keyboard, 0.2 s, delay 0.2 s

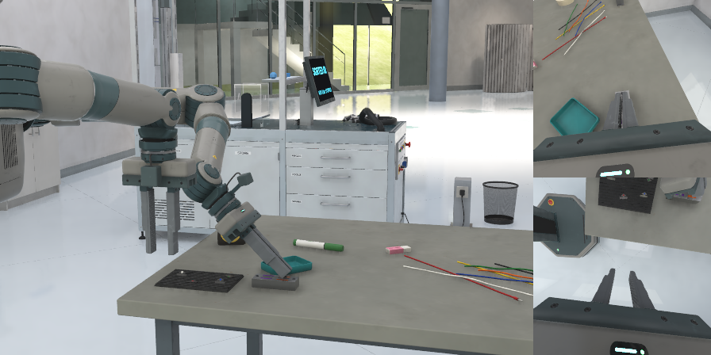R -199 365 1299, 0 100 0, 96 0 -28, 33. L 32 468 1475, 68 71 -20, -29 0 -96, 4. Camera 507, 0 18 98, 100 1 0

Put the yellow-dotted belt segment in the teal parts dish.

L> r6 x3
